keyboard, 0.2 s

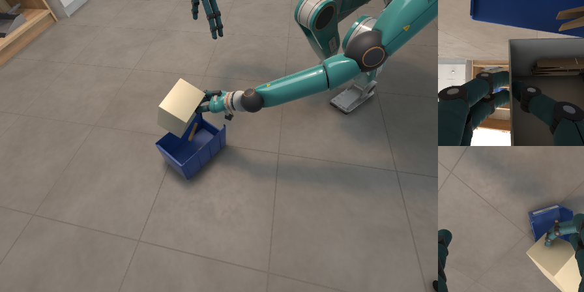R -68 363 735, 0 100 0, 53 0 -84, 126, tips 0 -75 146, 12 74 147, -12 74 147. L -124 555 564, -84 38 39, -43 -2 -90, 0, tips 0 7 145, 12 -8 146, -12 -6 146. Camera 763, -5 83 56, 100 6 0

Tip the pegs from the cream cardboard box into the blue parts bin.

L> d2 s1 i2 q3 j4
